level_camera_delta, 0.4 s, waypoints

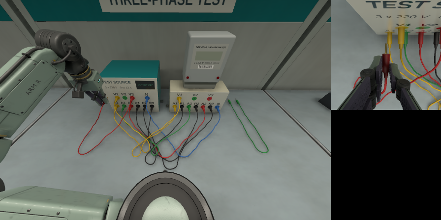R -286 332 384, -1 98 21, 100 1 -2, 11. Base. Head 0 46. Camera 487, 0 72 70, 100 0 0

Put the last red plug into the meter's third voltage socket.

R650501497499500499489 B500500500
